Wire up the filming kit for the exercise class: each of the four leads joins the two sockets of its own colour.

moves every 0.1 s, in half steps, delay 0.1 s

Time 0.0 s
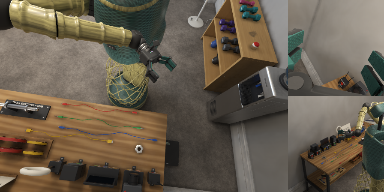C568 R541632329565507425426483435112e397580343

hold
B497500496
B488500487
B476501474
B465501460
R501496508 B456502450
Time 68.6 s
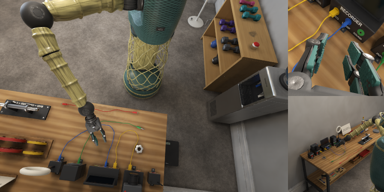C568 R461734265534567435412499453043e398616382

R590502547498464499500
R588504545495464496503
R584506545495464494500
R583508542493466490500
R583510539490466487500
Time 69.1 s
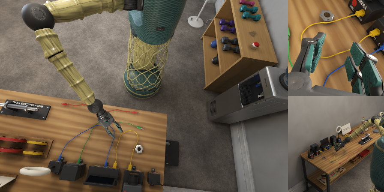C568 R485734277556564447432500427050e397622381

R579512541491466486500
R576514539490468483500
R575518536490470483500
R569526531490470483500
R565530526491472481500e505588496
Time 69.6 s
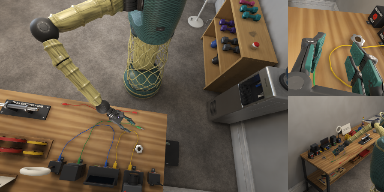C568 R506738287577551462456500410050e396641380

R550534517495482486500e508578496
R533532509497490490500e514556491
R518518503e510528493
Re505514496
hold
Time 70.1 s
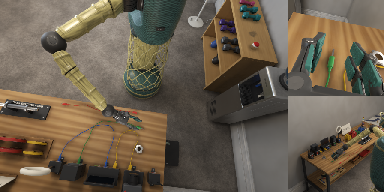C568 R516746290586542470467500405050e398653379

hold
R500500500500498500500
hold
R504508498500500500474
R510526497
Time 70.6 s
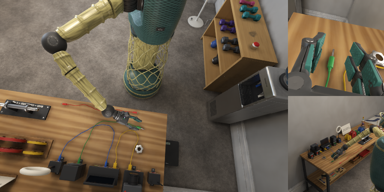C568 R515746290586542471468500405050e398654378

R512538494
R509542494
R504536498
R502524501
R500514500
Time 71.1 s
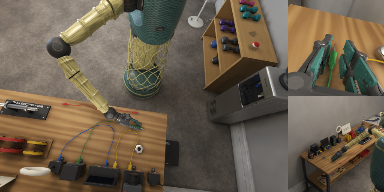C568 R517755289586542471468500405024e402661376

R502510501
R502506501
hold
R502502501499500502490
R502502501499500502490
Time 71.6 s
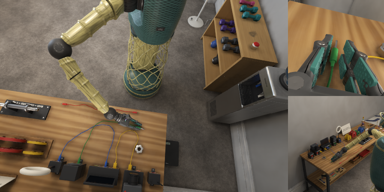C568 R517757289586542471468500405024e402662376

R501502498500500500486
hold
hold
hold
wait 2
R498484499500502503500
